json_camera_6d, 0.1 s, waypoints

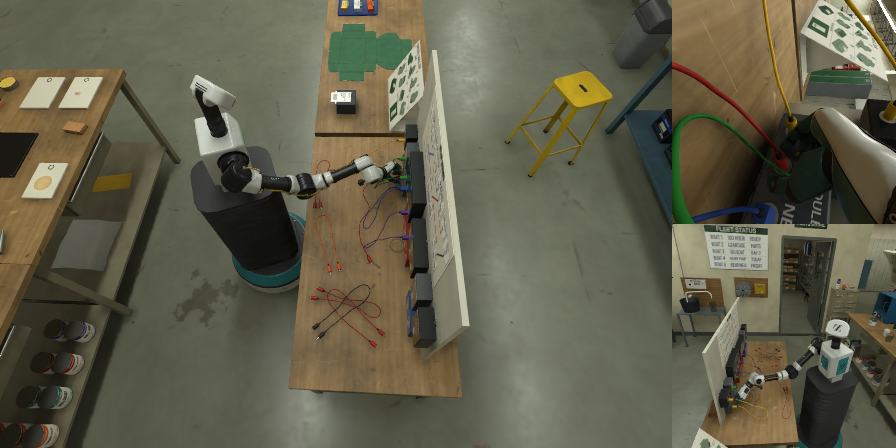R 313 -235 1813, 75 39 53, 13 -88 46, 19, tips 15 23 124, 15 71 125, 6 44 74, -10 40 66, -22 39 59. Base. Camera 1562, -5 -47 -88
{"arm": {"position": [0.313, -0.235, 1.813], "rotation": [-0.646, 0.277, 0.711, 0.128, -0.879, 0.459], "gripper": 0.019, "thumb": [0.015, 0.023, 0.124], "index": [0.015, 0.071, 0.125], "middle": [0.006, 0.044, 0.074], "ring": [-0.010, 0.040, 0.066], "little": [-0.022, 0.039, 0.059]}, "base": [0.000, 0.000, 0.000]}

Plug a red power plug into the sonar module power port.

{"arm": {"position": [0.303, -0.241, 1.800], "rotation": [-0.644, 0.278, 0.713, 0.128, -0.879, 0.458], "gripper": 0.020, "thumb": [0.015, 0.023, 0.124], "index": [0.015, 0.071, 0.125], "middle": [0.006, 0.044, 0.075], "ring": [-0.010, 0.040, 0.066], "little": [-0.021, 0.039, 0.059]}, "base": [0.000, 0.000, -0.001]}
